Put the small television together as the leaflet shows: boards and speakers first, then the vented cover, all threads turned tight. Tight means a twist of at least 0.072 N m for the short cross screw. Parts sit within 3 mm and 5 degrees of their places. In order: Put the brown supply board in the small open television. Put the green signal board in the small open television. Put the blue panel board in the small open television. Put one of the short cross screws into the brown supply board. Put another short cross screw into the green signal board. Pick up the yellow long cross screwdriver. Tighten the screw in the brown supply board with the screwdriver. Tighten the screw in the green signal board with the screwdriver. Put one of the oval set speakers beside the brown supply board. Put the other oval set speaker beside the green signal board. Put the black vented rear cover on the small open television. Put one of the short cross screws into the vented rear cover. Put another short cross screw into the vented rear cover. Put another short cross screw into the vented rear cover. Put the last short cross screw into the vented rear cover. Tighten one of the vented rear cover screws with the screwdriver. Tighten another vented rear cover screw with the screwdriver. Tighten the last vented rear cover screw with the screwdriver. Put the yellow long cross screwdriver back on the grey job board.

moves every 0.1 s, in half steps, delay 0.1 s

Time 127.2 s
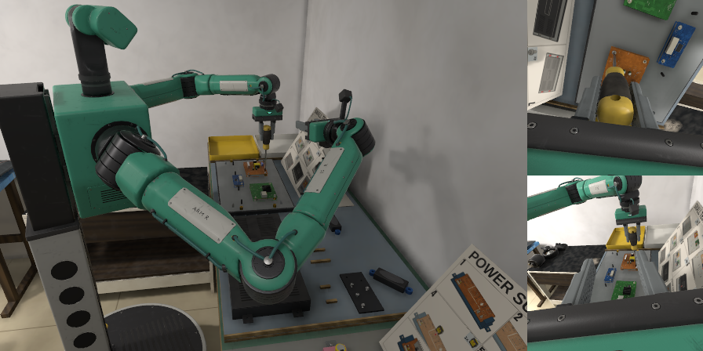C526 R530577491459515590591500542049e502611375 L502624581499600500408499461033e419580621

L497498503499376499500
L497498503499376499500
L497498503500376500500
L497498503500376500500
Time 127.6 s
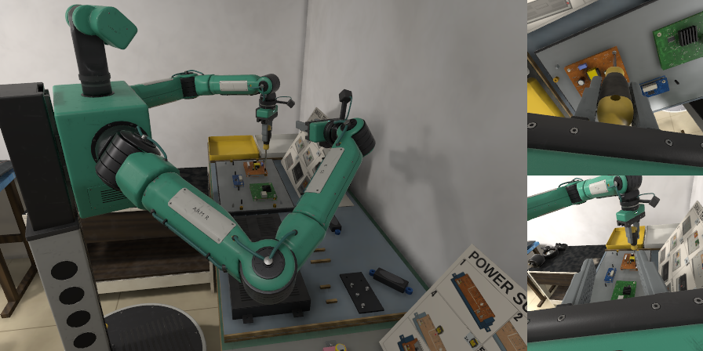C526 R530578491459514590591500542049e502611375 L503624582500600499473499404033e419581621

L497498503500376500500
L496498502500376500500e500496500
Re502504507 L496498502500376500500
L494498503500376500500
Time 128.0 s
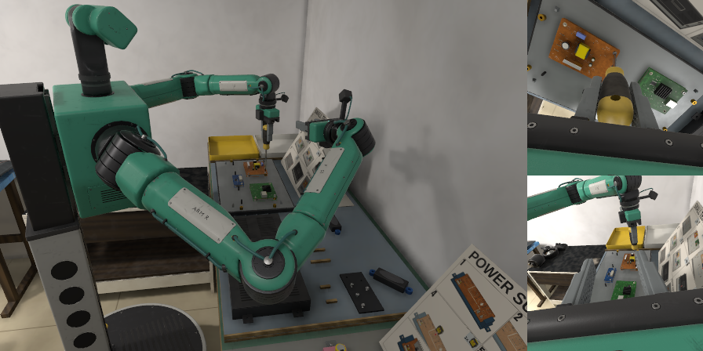C526 R530578491459514590591500542049e501610375 L503624582501600499559499419033e418580621

R496500502 L494500503500376500500
L496496502500376500500
L494498500500376500500
L496498499500404500500e501498499
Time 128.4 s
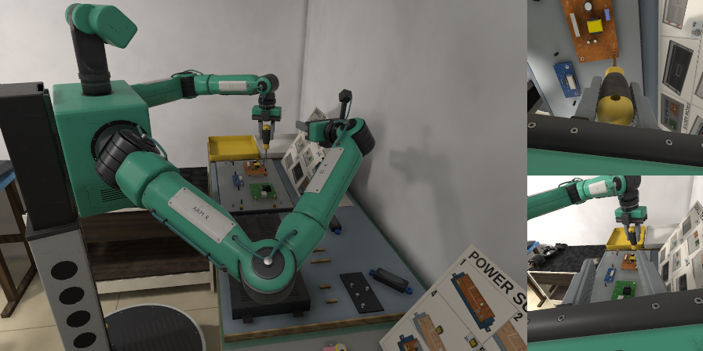C526 R530578491459515590591500542049e502611375 L502624583501600500600499495033e418580621

L496498499500450500500
hold
hold
hold
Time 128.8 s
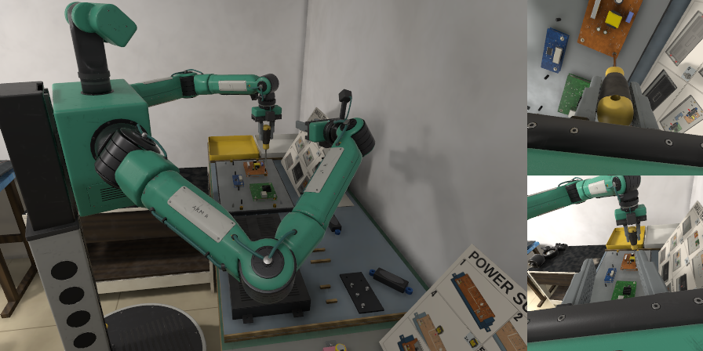C526 R529578491459514590591500542049e501610375 L502624582501600501592499539033e418580621

L497504500499500499500
L497510500499504499500
L497508500500526500500
L499504501500556500500
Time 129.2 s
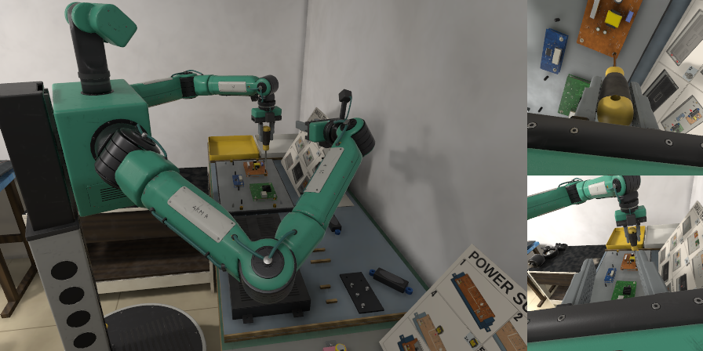C526 R529577491459515590591500542049e501610375 L502626582501600501593499536033e418580622

L499502501500588500500
L499502501500610500500
L499502501500620500500
L497502500500622500500
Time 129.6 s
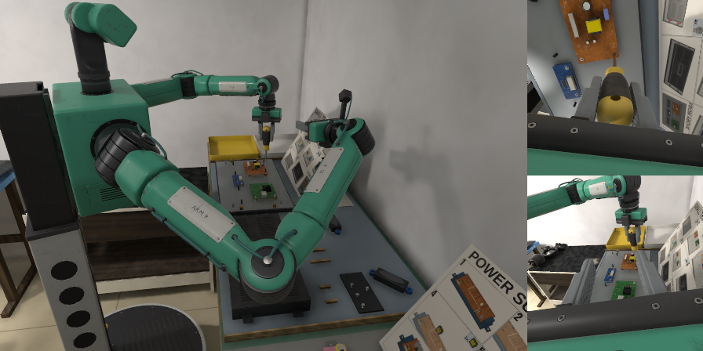C526 R530578491459514590591500542049e501610375 L502626582501600500596499472033e418581621

L497502500500624500500
L497502500500624500500
L497502500501624501500
L497502500501624501500
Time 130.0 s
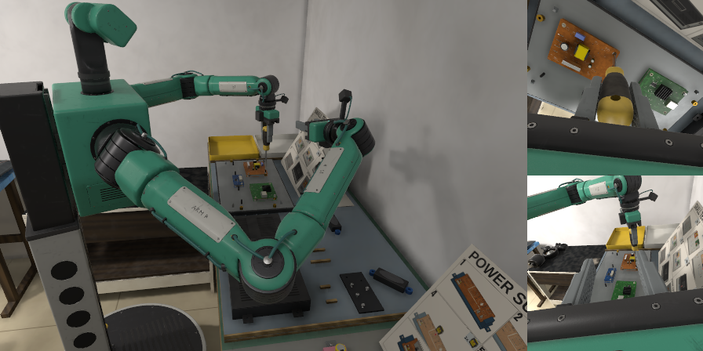C526 R529577491459514590591500542049e501610375 L503626582501600499539499408033e418581621

L497502500501624501500
L496502502501622501500
L494504500501624501500
L496504502501618501500
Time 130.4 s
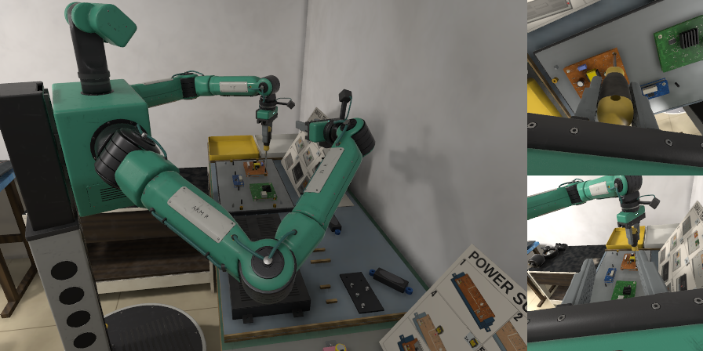C526 R529577491459514590591500542049e501610375 L503626582500600499445499417033e419581621

L496504502501592501500
L497498503500468500500
hold
hold
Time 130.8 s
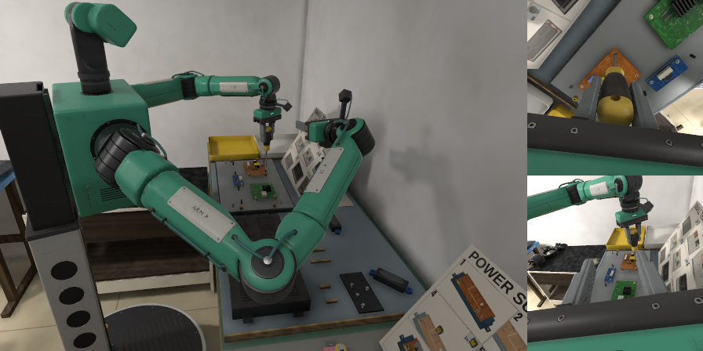C526 R530578491459514590591500542049e501610375 L503626581500600499437499423033e419581621

hold
hold
L497500500
L497502500500504500500
L497504500500526500500
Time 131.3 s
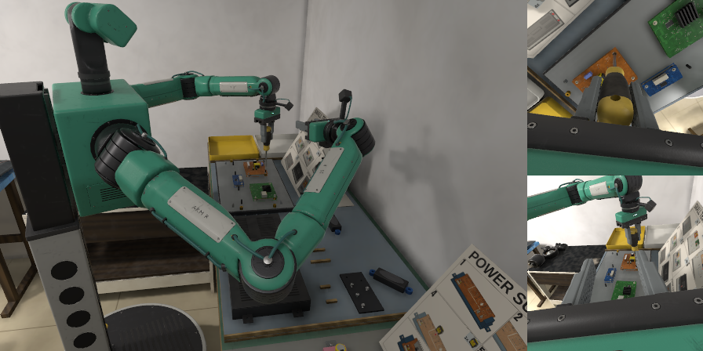C526 R529577491459514590591500542049e501610375 L503626581500600499439499421033e419581621

L497504500500548500500
L497504500500546500500
L497504500500530500500
L496504502500516500500
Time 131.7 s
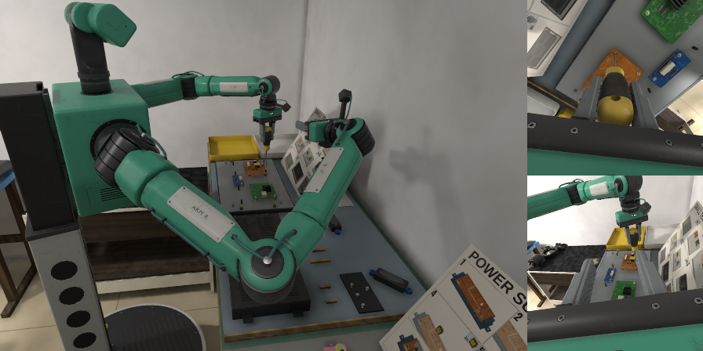C526 R529577491459514590591500542049e501610375 L503626581500600499421499439033e419581621

hold
hold
hold
L497500500500496500500
L497494500500492500500
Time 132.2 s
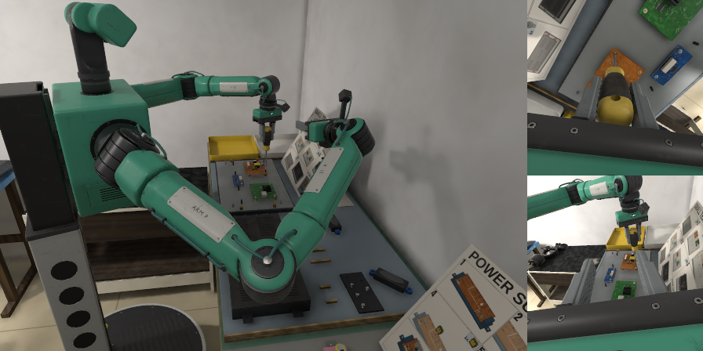C526 R529577491459514590591500542049e501610375 L503626581500600499418499442033e419582621

L497484500500494500500
L497470500500496500500
L497454497500494500500
L498448490500486500500
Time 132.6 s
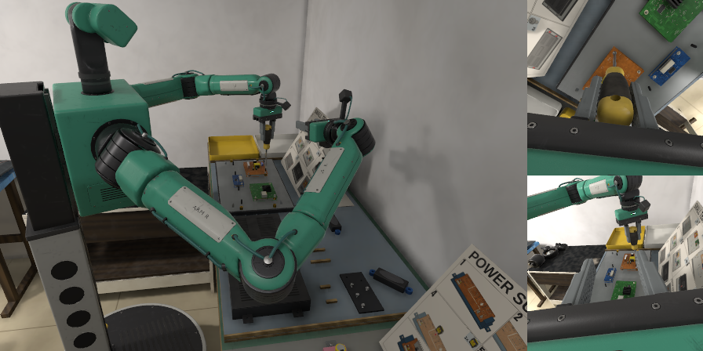C526 R530578491459515590591500542049e501610375 L503623581500600499421499439033e419580621

L502460469500456500500
L507478449500422500500
L508490436500404500500
L509492432500398500500
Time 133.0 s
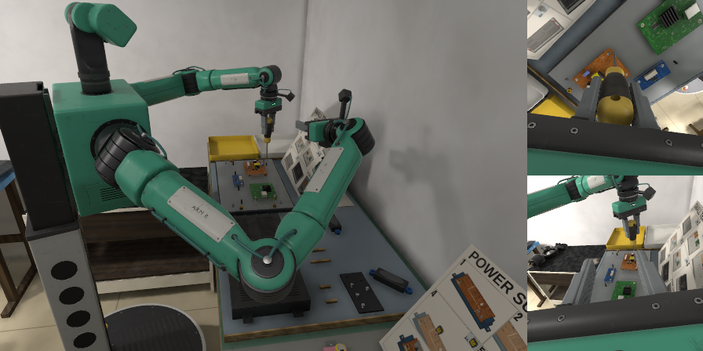C526 R529577491459515590591500542049e501610375 L504615576500600499443499418033e422576618

L508494430500396500500
L508494430500394500500
L506492432500396500500
L506492432500396500500e534484464
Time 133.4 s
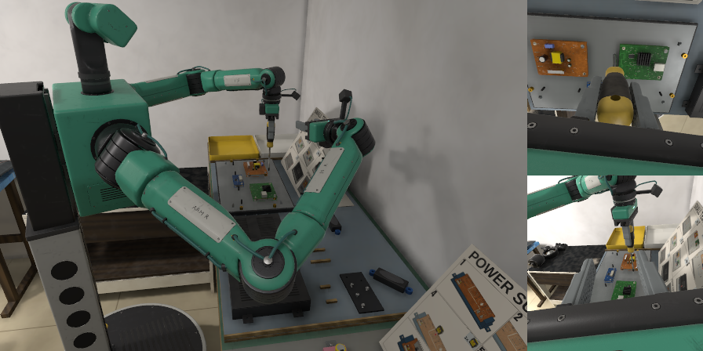C526 R530577491459514590591500542049e501610375 L506614561500600499514499401033e429575612

L508492430500394500500e538486459
L509492432500394500500e535488459
L509492432500396500500
L506496435500398500500
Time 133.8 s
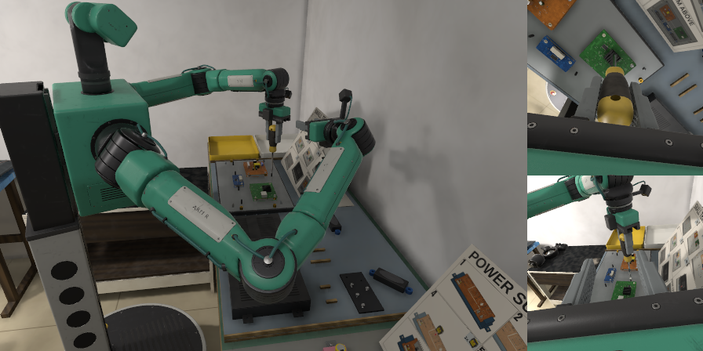C526 R530577491459514590591500542049e501610375 L508613547500600500578500438033e437572604

L505496442499410499500
L504502452499426499500
L502516472499454499500
L498526490500480500500
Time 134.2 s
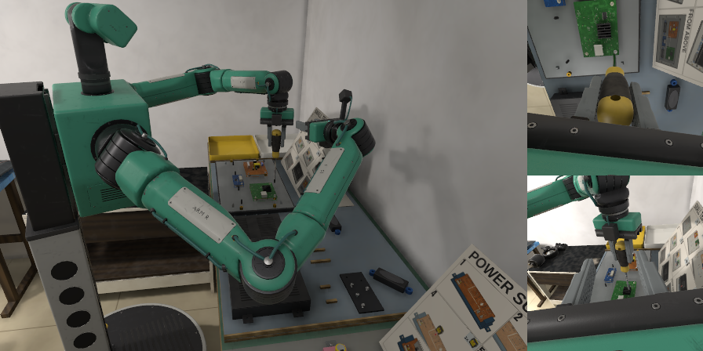C526 R530577491459514590591500542049e501610375 L510613534501600500600500498033e442570597

L496522502
hold
hold
L497496500
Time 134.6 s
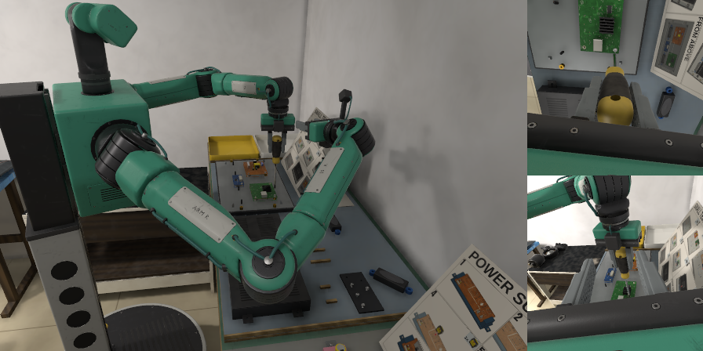C526 R530578491459515590591500542049e501610375 L510617533500600500600500507033e443572596

hold
hold
L497520503
L497540506
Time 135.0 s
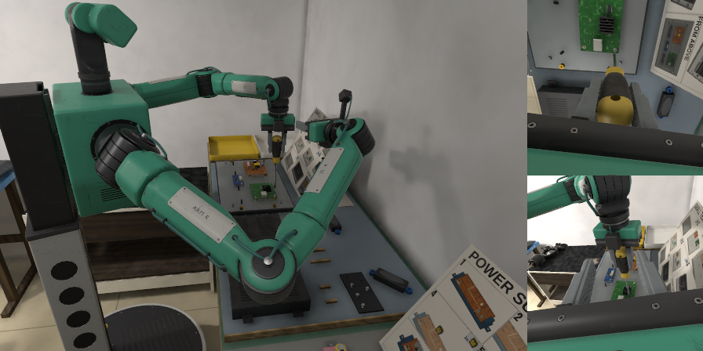C526 R530578491459514590591500542049e501610375 L511617533500600500600500507033e443572596

L497542506
L497526503
L497512500
hold
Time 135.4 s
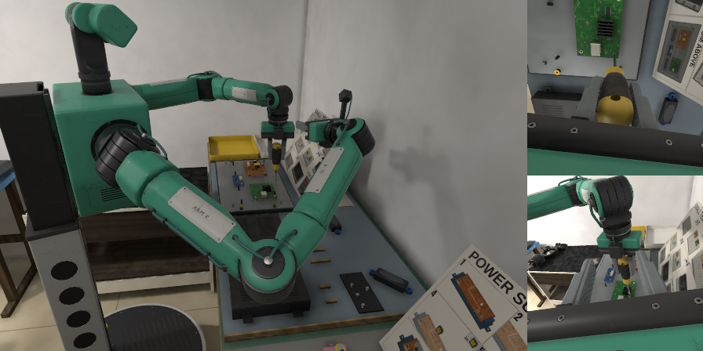C526 R530578491459515590591500542049e501610375 L511624534500600500600500507033e443576597

hold
hold
hold
L497504500500504500500
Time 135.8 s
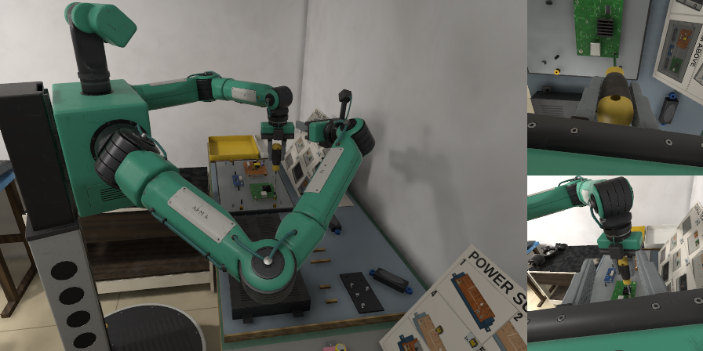C526 R529578491459514590591500542049e501610375 L511625533500600500600500507033e443576597

L497504500501532499500
L499504501501566499500
L500504500500596500500
L500504500500614500500
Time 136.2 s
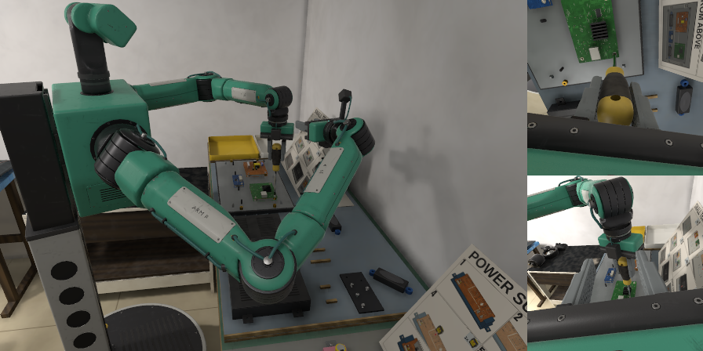C526 R529577491459514590591500542049e501610375 L511625533501600500597499476033e443576597

L499504499501624499500
L499504499501626499500
L499504499500626500500
L499504499500626500500
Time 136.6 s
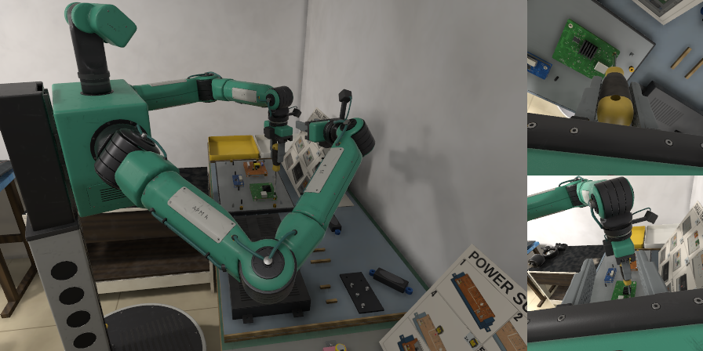C526 R529577491459514590591500542049e501610375 L511625533501600500543499410033e443577596

L497504497500626500500
L497504497500624500500
L497504497500624500500
L496504499500626500500
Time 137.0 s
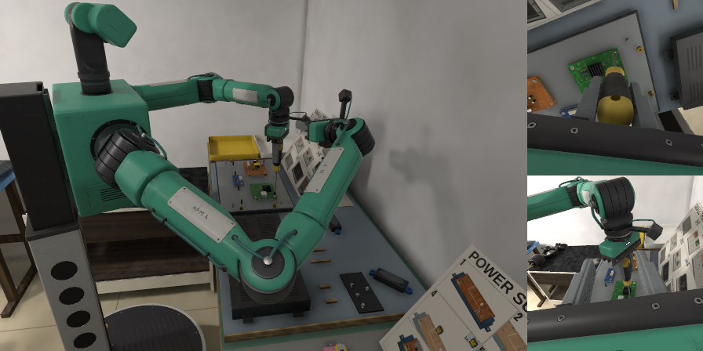C526 R529577491459514590591500542049e501610375 L512625532500600499457499410033e444577596

L494504497500626500500
L493504499500626500500
L493504499500626500500
L493504502500626500500
